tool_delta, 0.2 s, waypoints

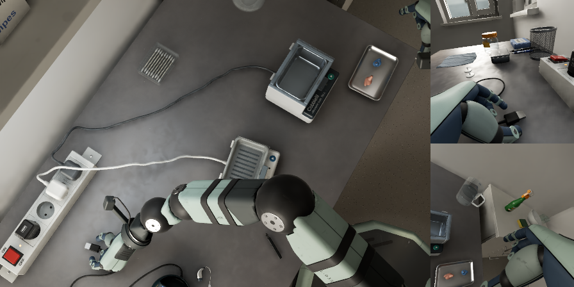R 366 745 394, 0 100 0, -23 0 97, 61, tips 13 -11 103, 13 89 104, 5 37 62, -8 33 55. L -246 1023 21, -64 75 16, 26 1 97, 19, tips 13 -17 104, 13 -61 105, 5 -36 62, -8 -34 56. Camera 1037, 1 97 25, 100 -1 0

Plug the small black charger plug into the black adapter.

R500500500500500500499t500500500i500500500m500500500r500500501 L500501500500500500494t500496500i500505500m500500500r500500499
